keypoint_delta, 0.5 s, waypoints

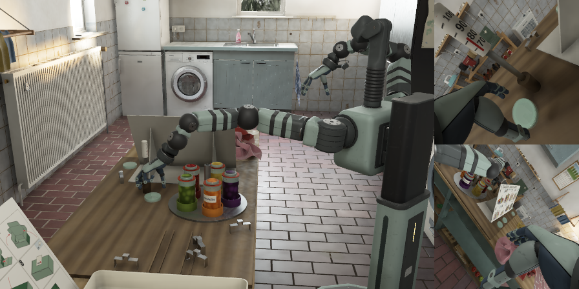R 410 387 1863, 1 100 0, -100 1 -1, 81, tips 13 -10 103, 18 89 104, 3 90 105, -11 90 102. L -235 656 1516, 0 100 0, 100 0 3, 72, tips 13 3 104, 20 -82 105, 5 -82 105, -8 -34 55. Base. Camera 720, 0 31 95, 100 0 0

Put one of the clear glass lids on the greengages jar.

R500500500t500500500i500500500 L499541499505500499496500499t500500500m500500500r499500500 B500500500
